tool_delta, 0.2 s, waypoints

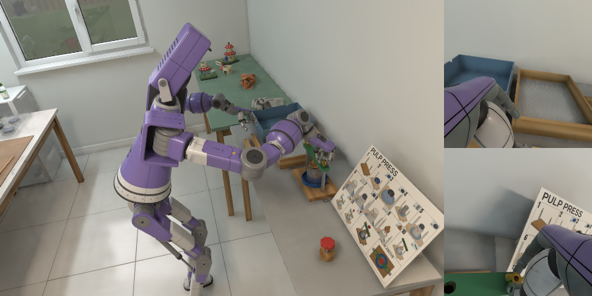R 324 814 1096, 0 100 0, 92 0 -40, 5, tips 15 32 123, 15 60 126, 7 44 68, -10 42 60. L 49 856 1527, 31 77 -56, -87 0 -49, 27, tips 15 -18 124, 15 -76 126, 6 -43 74, -10 -40 66. Base. Camera 998, -7 54 84, 99 12 0

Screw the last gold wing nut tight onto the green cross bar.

R500497499501500500501t500499500i500501500m500500499r500500500 L500500500t500500500i500500499m500500500r500500500
